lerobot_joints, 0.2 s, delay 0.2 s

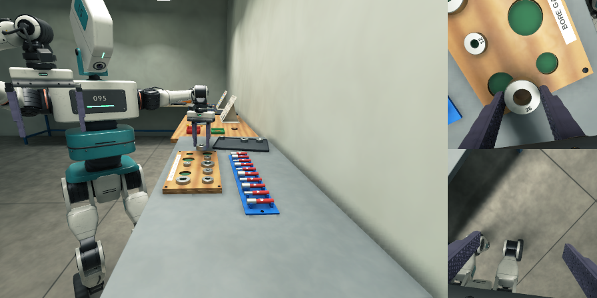R joints 120 37 -91 98 116 -104 64, 420 -160 226, 0 0 -100, 0 -100 0, 128. L joints 78 103 -69 133 -82 95 -19, 268 411 63, 0 1 -100, -77 -64 0, 55. Torso joints 333. Base. Camera 1215 -134 367, -78 56 -29, 58 81 2
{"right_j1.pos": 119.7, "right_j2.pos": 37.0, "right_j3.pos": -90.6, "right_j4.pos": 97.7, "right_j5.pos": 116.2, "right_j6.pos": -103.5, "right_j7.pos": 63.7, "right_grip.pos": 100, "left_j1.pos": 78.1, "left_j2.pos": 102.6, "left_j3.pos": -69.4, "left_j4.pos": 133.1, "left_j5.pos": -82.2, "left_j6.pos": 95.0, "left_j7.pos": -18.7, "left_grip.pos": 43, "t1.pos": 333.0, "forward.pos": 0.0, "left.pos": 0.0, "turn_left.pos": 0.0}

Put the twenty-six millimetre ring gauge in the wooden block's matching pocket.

{"right_j1.pos": 119.7, "right_j2.pos": 37.1, "right_j3.pos": -90.6, "right_j4.pos": 97.8, "right_j5.pos": 116.3, "right_j6.pos": -103.5, "right_j7.pos": 63.7, "right_grip.pos": 100, "left_j1.pos": 77.2, "left_j2.pos": 81.0, "left_j3.pos": -66.0, "left_j4.pos": 132.5, "left_j5.pos": -83.8, "left_j6.pos": 99.7, "left_j7.pos": 1.6, "left_grip.pos": 35, "t1.pos": 333.1, "forward.pos": 0.0, "left.pos": 0.0, "turn_left.pos": 0.0}
